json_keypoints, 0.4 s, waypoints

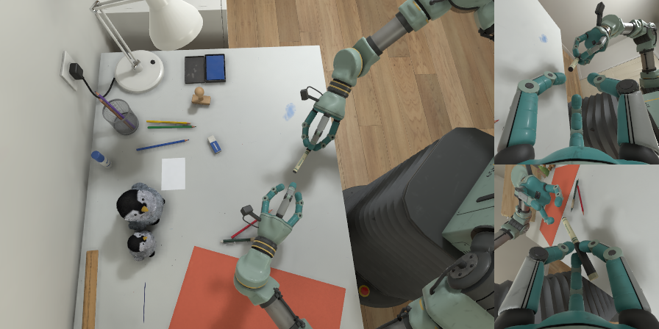R 458 102 144, -22 83 -52, 13 -50 -86, 11, tips 0 -13 147, 12 6 147, -12 6 147. L 418 251 149, 26 -96 -14, 4 -13 99, 39, tips 0 28 147, 24 -14 147, -23 -14 146. Camera 391 480 962, 19 -24 -95, -75 -66 2
{"right": {"points": [484.8, 2.6, 205.9, 455.8, 109.4, 156.9, 459.9, 93.8, 130.4], "thumb": [0.0, -12.9, 146.5], "index": [12.3, 6.3, 147.1], "middle": [-12.3, 6.3, 147.0]}, "left": {"points": [387.3, 365.5, 165.3, 419.4, 246.9, 178.1, 417.2, 254.5, 119.9], "thumb": [0.0, 27.6, 146.6], "index": [23.9, -13.8, 146.8], "middle": [-23.4, -13.7, 146.5]}}

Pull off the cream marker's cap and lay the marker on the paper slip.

{"right": {"points": [483.8, 3.0, 207.4, 455.5, 107.1, 153.9, 458.2, 97.0, 136.6], "thumb": [0.0, -12.8, 146.5], "index": [1.3, 6.2, 142.1], "middle": [-1.3, 5.3, 142.0]}, "left": {"points": [386.2, 364.5, 167.0, 418.0, 245.8, 179.5, 416.3, 253.7, 121.3], "thumb": [0.0, 27.6, 146.5], "index": [23.6, -14.3, 146.6], "middle": [-23.6, -13.9, 146.6]}}
